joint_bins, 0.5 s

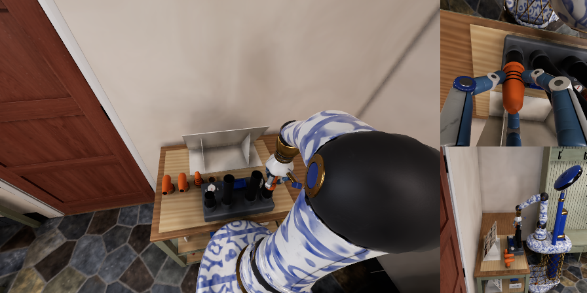R joints 31 -5 6 134 0 50 -95, 319 -120 226, 2 -1 -100, 35 94 -1, 28, tips 0 -22 146, 18 10 146, -21 11 146. Torso joints 535. Base. Camera 19 138 779, 68 -11 -73, -16 -99 0

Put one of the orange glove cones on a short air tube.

128 127 128 128 128 129 128 64 128 120 130 136 133 130 119 134 131 128 128 128 128
